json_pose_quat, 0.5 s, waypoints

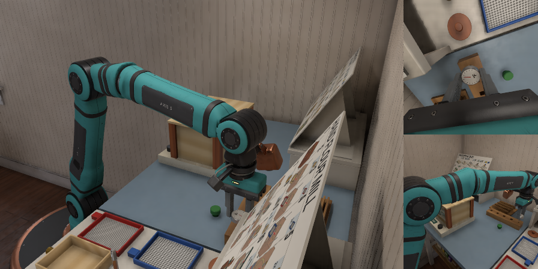R 686 -416 93, 0 0 -100, -90 44 0, 38. Base. Camera 674 -1053 616, -10 89 -44, 99 11 -2
{"arm": {"position": [0.686, -0.416, 0.093], "rotation": [0.001, 0.528, -0.849, -0.001], "gripper": 0.038}, "base": [0.000, 0.000, 0.000]}

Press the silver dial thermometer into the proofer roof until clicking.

{"arm": {"position": [0.685, -0.404, 0.141], "gripper": 0.028}}
